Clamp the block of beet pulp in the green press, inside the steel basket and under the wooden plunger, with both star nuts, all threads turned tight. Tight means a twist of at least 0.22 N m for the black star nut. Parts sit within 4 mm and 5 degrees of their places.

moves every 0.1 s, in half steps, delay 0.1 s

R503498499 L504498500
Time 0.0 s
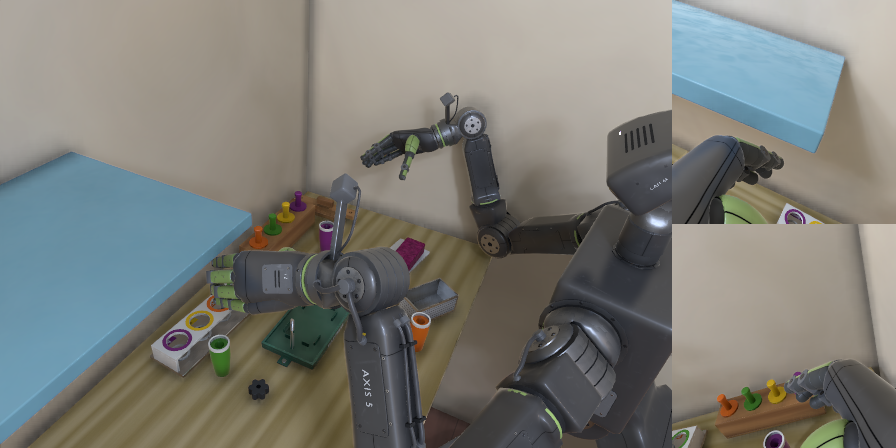C535 R534641515440555442431503573096t515488623i521606624m504606625r487607622l472604602e610681505 L478614388483562577598504519096t515512623i521394624m504394625r487393622l472396602e528647314

L510500499499502502500
L518502497496508502500
L535510496493516503500
L554518493491524504500
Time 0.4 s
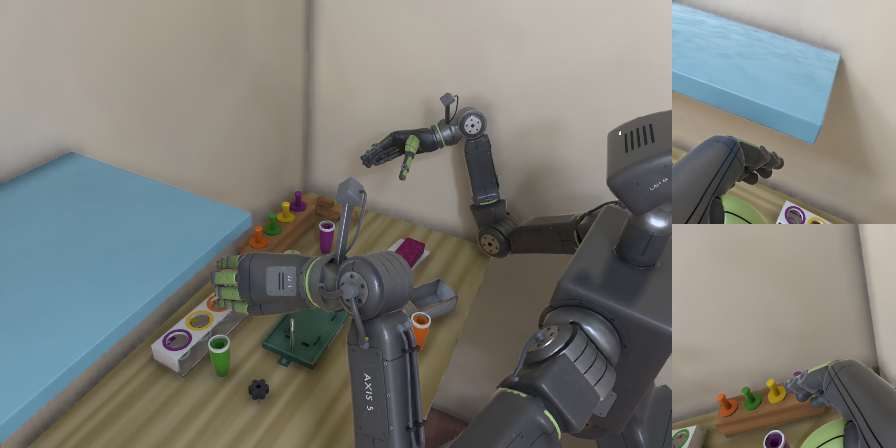C535 R534641515441555442432503573096t515488623i521606624m504606625r487607622l472604602e610681505 L482615387487563576599506512096t515512623i521394624m504394625r487393622l472396602e527652315

L561522493487530506500
L559520496484532507500
R503498502 L554518500485534505500
L550516503485534505500
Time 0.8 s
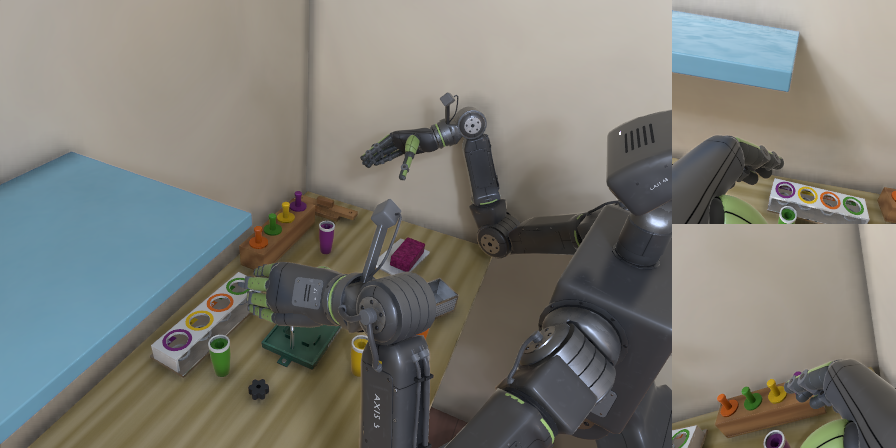C535 R534641515441555442431503573096t515488623i521606624m504606625r487607622l472604602e610681505 L495620386501570571599511488096t515512623i521394624m504394625r487393622l472396602e527659319

L544514506485534505500e509500489
L537512509485534505500e510492483
L533510508487534506500e505490491
L530508512487532506500e500490496
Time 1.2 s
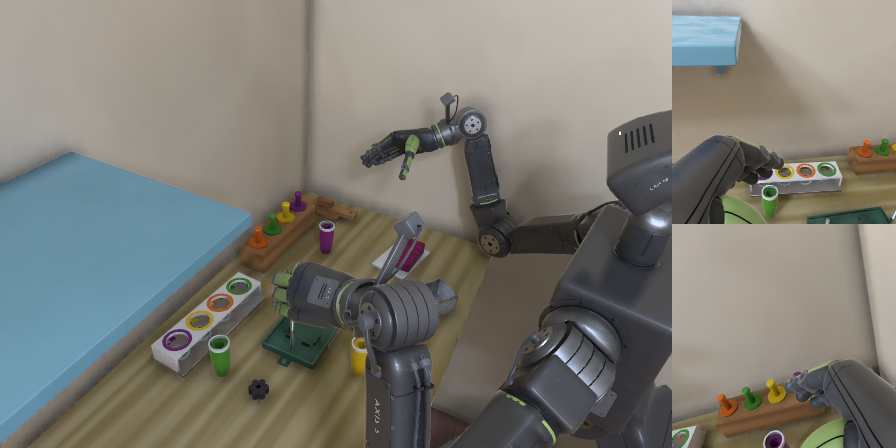C535 R534641515441555442431503573096t515488623i521606624m504606625r487607622l472604602e610681506 L503624387515578561592512462096t515512623i521394624m504394625r487393622l472396602e528659317

L528508515487532506500
L526508516487534506500
L523506516485534505500
L523506516485532505500
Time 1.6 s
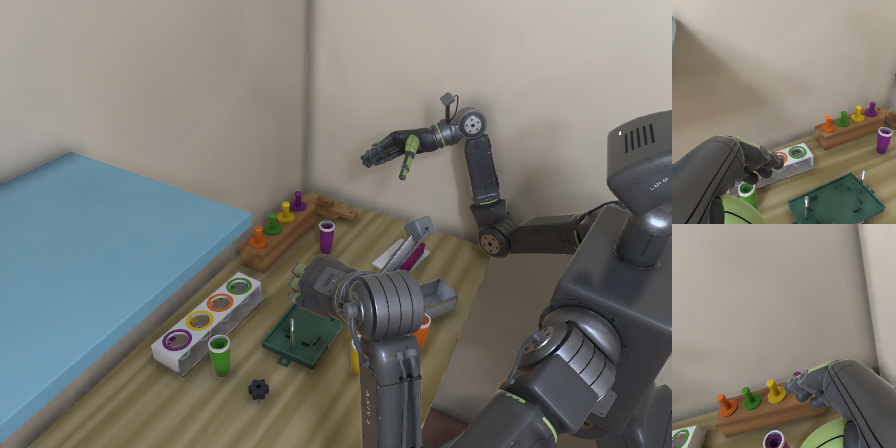C535 R534641515441555442432503573096t515488623i521606624m504606625r487607622l472604602e610681505 L509626389525585547578511439096t515512623i521394624m504394625r487393622l472396602e528654316

L525506517486532508500
L525506517487532506500
L525506517487532506500
L527508517487532506500e506456487
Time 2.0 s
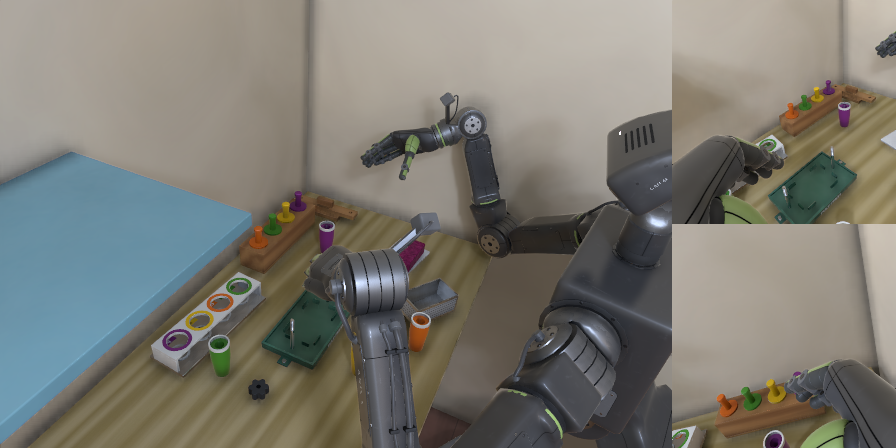C535 R534641515441555442432503573096t515488623i521606624m504606625r487607622l472604602e610681505 L514629392530590530560506421096t515512623i521394624m504394625r487393622l472396602e529645312

L528508512487532506500e497466498
L529508511490530505500e485488512
L524506510491522504500e481498519
L516504508493514503500e484502518
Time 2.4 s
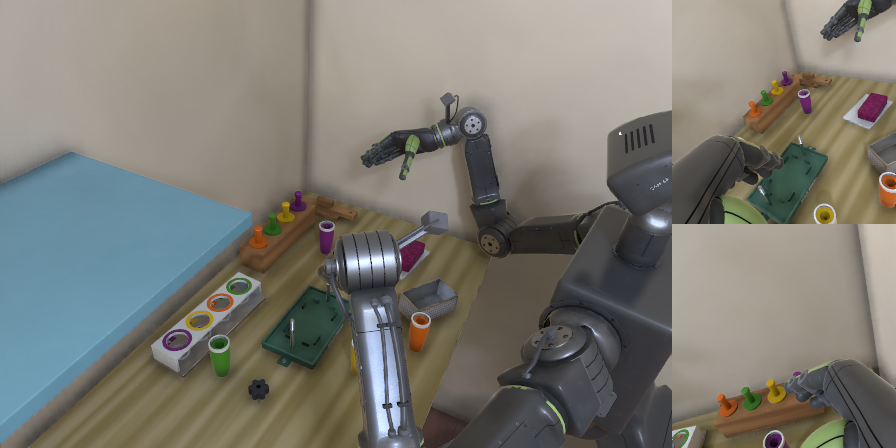C535 R534641515441555442432503573096t515488623i521606624m504606625r487607622l472604602e610681505 L519631394532594516542501409096t515512623i521394624m504394625r487393622l472396602e527641314

L510500504497508501500e491502511
L506500501e495506504
L504498500
hold
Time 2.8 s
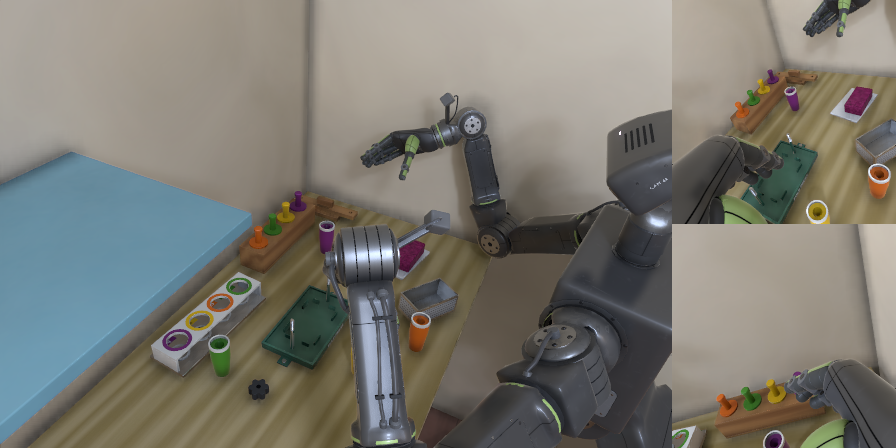C535 R534641515441555442432503573096t515488623i521606624m504606625r487607622l472604602e610682506 L520632394532594513538500408096t515512623i521394624m504394625r487393622l472396602e525642316

hold
hold
hold
L506496501
hold
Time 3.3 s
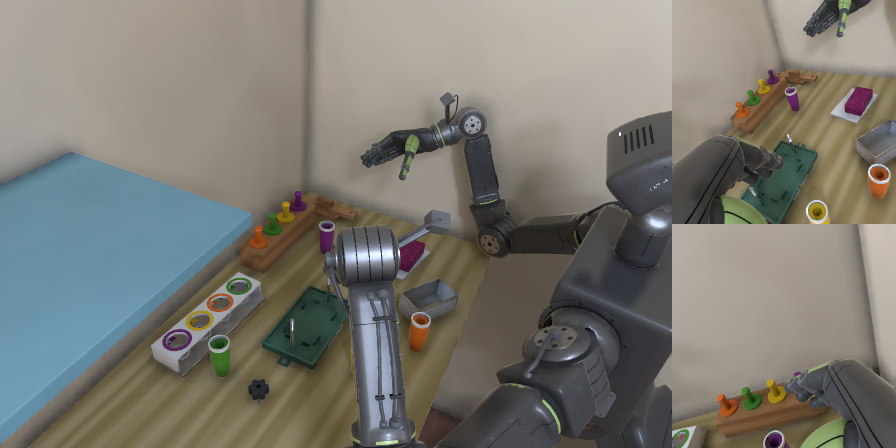C535 R534641515441555442432503573096t515488623i521606624m504606625r487607622l472604602e610681506 L521631394532594514539500408096t515512623i521394624m504394625r487393622l472396602e525642316

hold
hold
R503494499e501496498 L503494499e500496500
R503486499e501486498 L503484499e500486500
R502472501e501474498 L503472502e500474500
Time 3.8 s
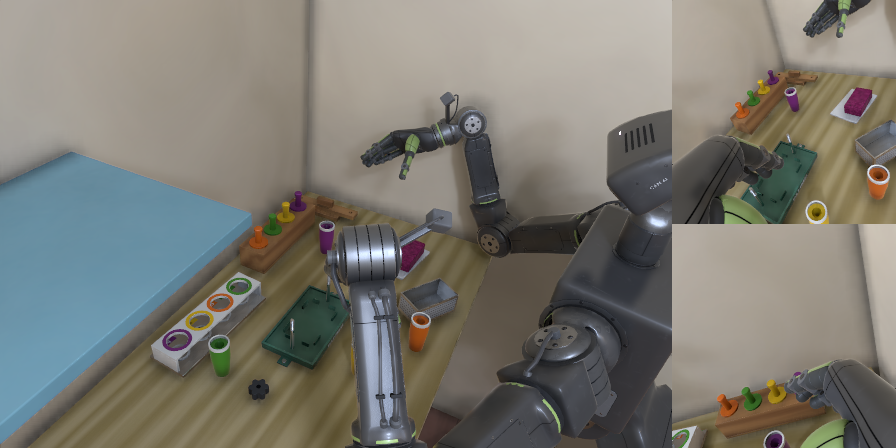C535 R534640515441555442432503573096t515488623i521606624m504606625r487607622l472604602e610680505 L521630394532594513539500408096t515512623i521394624m504394625r487393622l472396602e525640316

R503462502e500464500 L503462502e500462500
R503450502e499456502 L503452502e494460506
R503446499e496450502 L503444499e491458511
R503448499e496452502 L502446501e493456507
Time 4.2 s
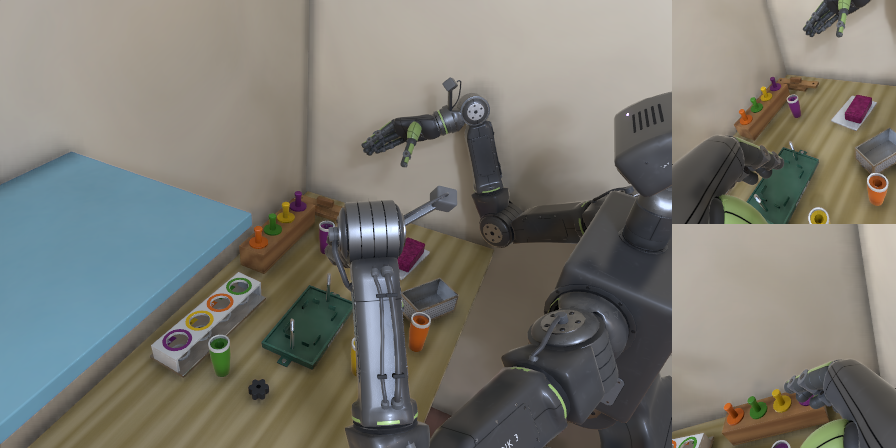C535 R534630515440555442432503573096t515488623i521606624m504606625r487607622l472604602e610670506 L521620394532594514539500408096t515512623i521394624m504394625r487393622l472396602e524632317

R503456499e499458502 L503454502e498458503
R504460500e500462500 L504460500e500462500
R504460500e500462500 L504460500e500462500
R503462502e501464498 L504460500e501462498
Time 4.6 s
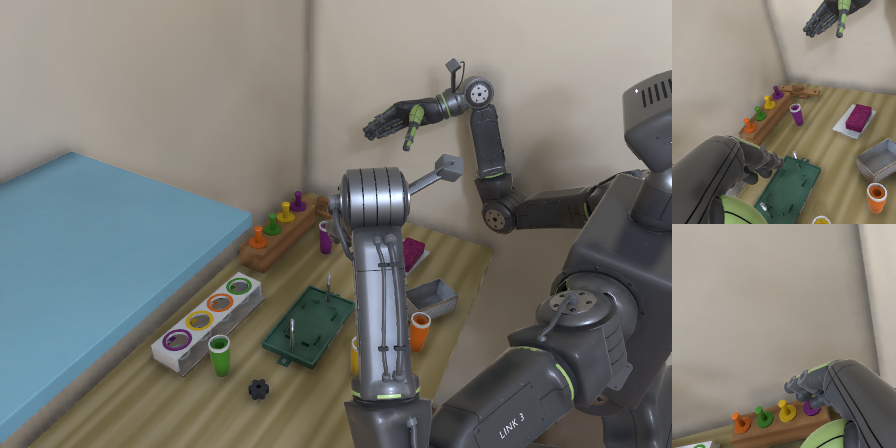C535 R534621515441555442432503573096t515488623i521606624m504606625r487607622l472604602e610661506 L521611395532594513539500408096t515512623i521394624m504394625r487393622l472396602e524623318

R502460501e501462498 L503460499e501460498
R503458499e501460498 L503458499e501458498
R503456499e500458500 L503456499e501458498
R504456500e500458500 L504456500e500458500
